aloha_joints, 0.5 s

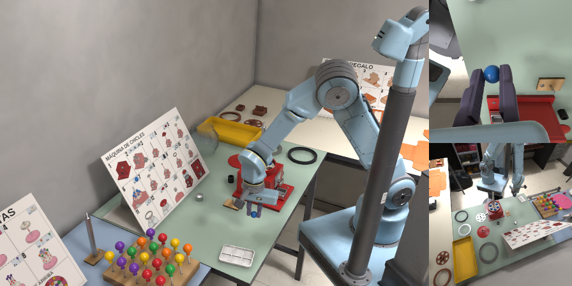R joints -84 29 -27 126 25 36 62, 231 364 103, -5 5 -100, 65 76 0, 20. Torso joints 510. Base. Camera -616 843 918, 80 -33 -50, -38 -92 0
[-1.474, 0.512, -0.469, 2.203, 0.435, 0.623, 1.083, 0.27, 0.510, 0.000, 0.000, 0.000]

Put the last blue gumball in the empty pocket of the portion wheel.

[-1.471, 0.272, -0.757, 2.409, 0.436, 0.649, 1.329, 0.23, 0.510, 0.000, 0.000, 0.000]
